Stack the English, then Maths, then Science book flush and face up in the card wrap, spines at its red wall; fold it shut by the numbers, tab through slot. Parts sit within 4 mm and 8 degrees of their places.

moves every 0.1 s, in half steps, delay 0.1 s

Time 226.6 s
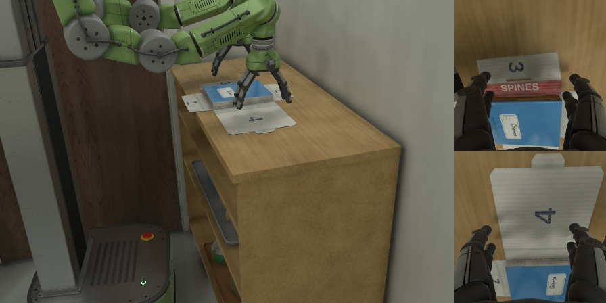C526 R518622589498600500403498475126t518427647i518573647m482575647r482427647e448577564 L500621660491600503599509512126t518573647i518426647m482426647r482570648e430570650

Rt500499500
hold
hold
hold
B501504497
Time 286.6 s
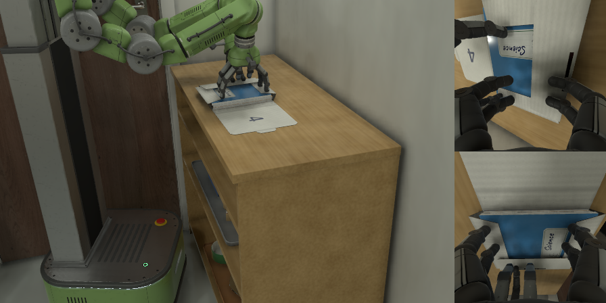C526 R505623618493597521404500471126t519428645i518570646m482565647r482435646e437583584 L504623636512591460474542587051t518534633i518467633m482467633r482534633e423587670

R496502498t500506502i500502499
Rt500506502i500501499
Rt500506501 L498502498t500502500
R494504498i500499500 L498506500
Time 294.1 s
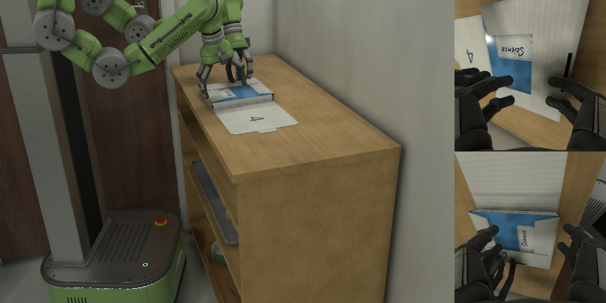C526 R491616610514597521406520472105t519443647i518563647m482555647r482443646e415590578 L504623636512591460474542587051t518534633i518467633m482467633r482534633e423587670

R541492429500504500500t500505500i500501499m500487494r500513496 L496504502495516518500
R541496429498508502500t500505500m500487489r500512491 L494504502499524516500
R534502443496522502500t500506500m500487486r500513485 L490504502504532510500r500503502
R528506455494536504500t500506498i500501500m500489490r500511488 L488504502506540506500r500503503
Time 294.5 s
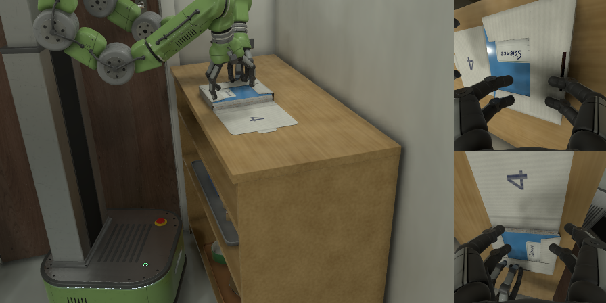C526 R499614596514597520405519475098t519451646i518565647m482539641r482460642e421587576 L503623637498591459479540589051t518534633i518467633m482467633r482532631e430584670

R521508465494544506500t500507495m500497494r500504493 L486504503508546502500
R519510469496546506500t500507493m500497499r500503498 L484506503508552502500r500504503
R517512471496546508500t500508490m500498500r500503500 L484506505508556500500
R517510471496544508500t500511489m500498500r500503500 L484506507508556500500
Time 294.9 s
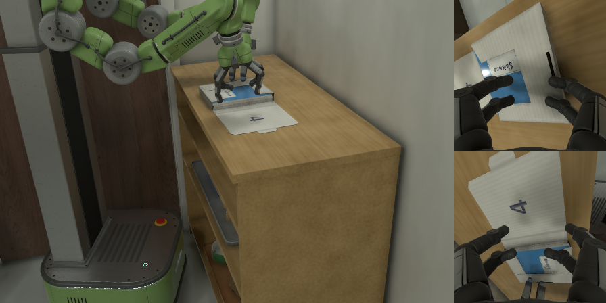C526 R504616588515598513401514503090t519460642i518566646m482530631r482469631e425587575 L500624638484593467508534594051t518534633i518467633m482467633r482533632e435578668

R517510471496544508500t500509495i500496501m500498500 L486506509508558498500
R517510471498544508500t500503503i500486502m500492497r500507497 L488506512508558498500t500501502i500498503m500497503r500505505
R517510471498544508500t500495502i500495500m500500499r500500499 L488504514508558496500r500505506
R517510471500544506500t500498497i500494499m500502500r500499500 L488502512508558496500t500501502i500498503m500498503r500507507
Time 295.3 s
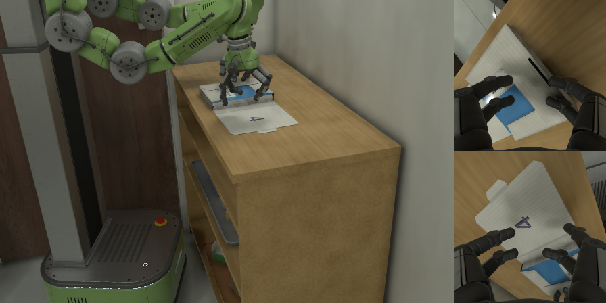C526 R508618581511599506407508535075t519471634i518561647m482526630r482473630e430587574 L498624641476595482546527584052t518535634i518466634m482466633r482534633e438571666

R517510471500544506500t500499495i500492499 L486500511508558496500t500502504i500497504m500497504r500510508
R517510471500544508500t500502496i500490499m500502501 L486500513506558496500t500502502i500498502m500499502r500509506
R519510471502544508500i500488499 L487500516504556494500t500504506i500496506m500496506r500512509e484494495
R519510471502544508500i500488493 L487502516502552490500t500501502i500499502m500499502r500509506
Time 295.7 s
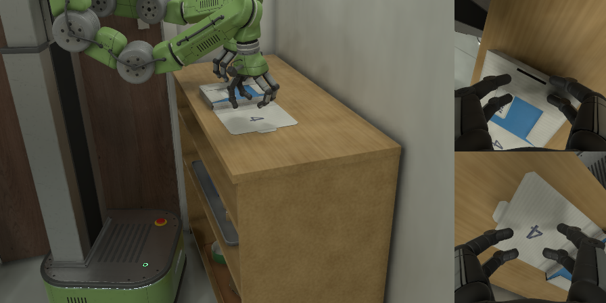C526 R512621575507600503423503564066t519468631i518551647m482528630r482473630e436586573 L496623644477597498578520559058t518537638i518462638m482462638r482538639e436566664

R517510471502544508500t500501500i500487488 L487506516497544486500t500505507i500495507m500495507r500514509
R517508471502544506500i500488486 L485512515489532484500t500501502i500499502m500499502r500511504
R517510471504544506500t500501500i500490490 L486514513479518483500t500505505i500494505m500495505r500515505
R517508473504540504500t500502500i500497495 L488518510475504485500t500505503m500496503r500515503
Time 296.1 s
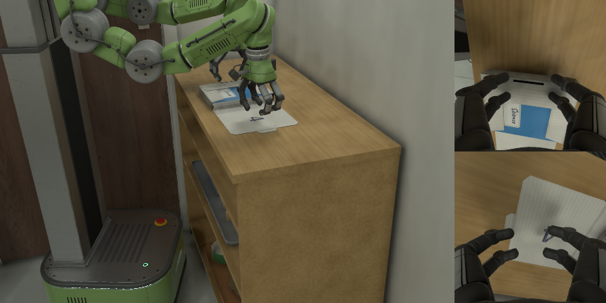C526 R516624567501600504452497587047t519470630i518532633m482528630r482473630e443585570 L494622647491600499595509529067t518541644i518458644m482458644r482543647e424570667

R513504484502524502500i500497498 L492514506482498491500t500505502i500497502r500514501
R504502494t500503500m500498500r500501500 L496514504
Rt500501500i500498500m500500501r500499500 Lr500513499
R500502502500500500500m500501500 L498512502500500506500r500513499
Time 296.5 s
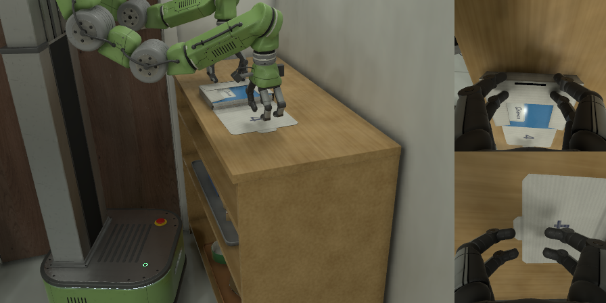C526 R518625564500600505465495594041t519472630i518529630m482528630r482473630e445585568 L493623647499599488596504528076t519546647i518454647m482453647r482545649e420573669

R500500502m500501500 L498512502r500514498
R502500498500504500500 L498512504498500504500t500502500i500497500m500498500r500517497
R506504488502518502500 L496516506486498496500r500517497
R513508480504530504500 L492516506472498489500t500502500
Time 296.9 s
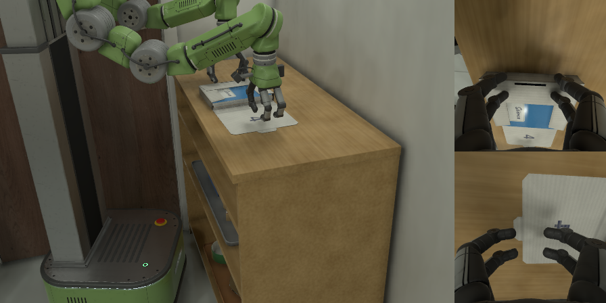C526 R519625564500600505466495594040t519472630i518528630m482528631r482472630e445585568 L493623647499599487596505528077t519547647i518454647m482453647r482548648e420573669

R511504480504528504500 L490516508466498487500
R506502488502518502500 L494516508466498489500r500506499
R502500496502508500500 L496514506472498489500r500502500
L496512506478500491500r500498500
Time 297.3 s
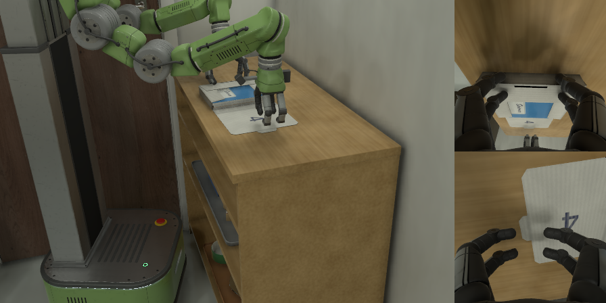C526 R521626560498600508484492598040t519472630i518527630m482528631r482472630e448584566 L493625647509593465596501528081t519549647i518451647m482452647r482560646e411578671

L496508504488500496500r500492501
Lr500490501
L498506500502500498500m500499501r500489501
Lr500489501
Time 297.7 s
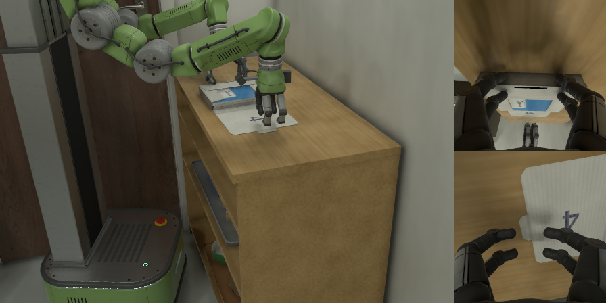C526 R521626560499600509485491599040t519472630i518527630m482528631r482472630e448584566 L493625648513589455596501529081t519549647i518451647m482451646r482557646e409582672

Lr500491500
Lr500493500
hold
R498502500e502498500 Le500520500
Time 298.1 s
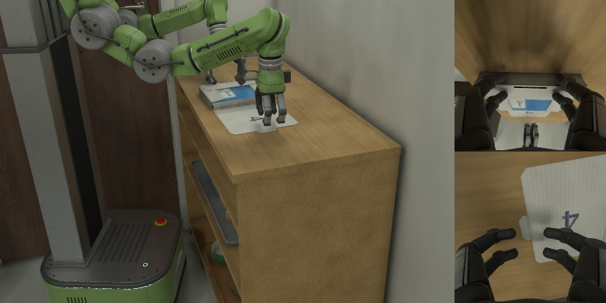C526 R521626560499600508485491599040t519472630i518527630m482528631r482472630e448584566 L493625648513589456596500528081t519549647i518451647m482451647r482548646e408582672

R500510500e500504500 Le500518500
R500520502500502500500 L496508502
R500526502 L496510500
R500528502500502500500 Lr500499501
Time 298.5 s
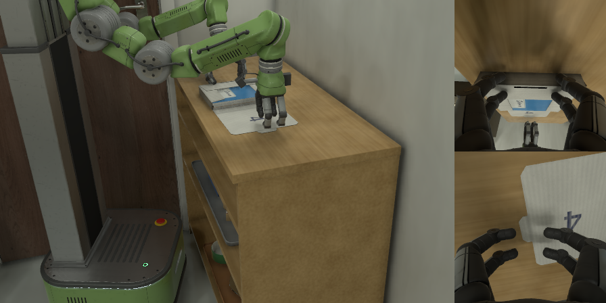C526 R521629560499600508486491599040t519472630i518527630m482528631r482472630e448585566 L493625648513589456596500529081t519549647i518451647m482451647r482547646e409584672

R498524502
R498518504 L496512500
R498510506500502498500 Lm500499500r500500501
R498502508500506500500
